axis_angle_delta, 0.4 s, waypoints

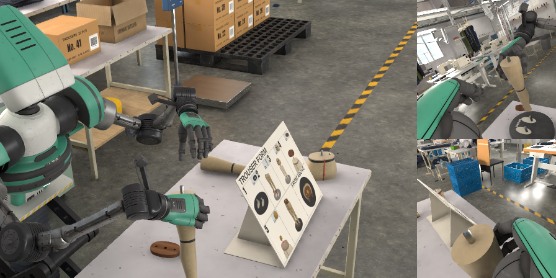R 621 -61 295, -36 56 -74, 82 58 3, 50, tips 15 16 124, 21 80 125, 4 81 126, -13 77 122, -28 77 109. L 511 156 320, 20 -52 -83, -72 49 -49, 96, tips 15 12 123, 21 -106 124, 4 -106 125, -13 -107 122, -28 -104 102. Base. Camera 1270 -1077 1103, -44 78 -45, 88 47 -3

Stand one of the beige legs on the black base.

right position: 4.2 0.3 -1.7; rotation: 0.68 0.39 -0.62 26.3; gripper: 3.5; thumb: 0.0 2.6 -0.6; index: 0.0 -1.5 -0.2; middle: 0.0 -0.9 -0.3; ring: 0.0 -0.5 -0.1; little: 0.0 0.0 0.0
left position: 0.1 0.2 0.1; rotation: 0.70 -0.69 -0.19 3.6; thumb: 0.0 0.0 0.0
base: 0.0 0.0 0.0
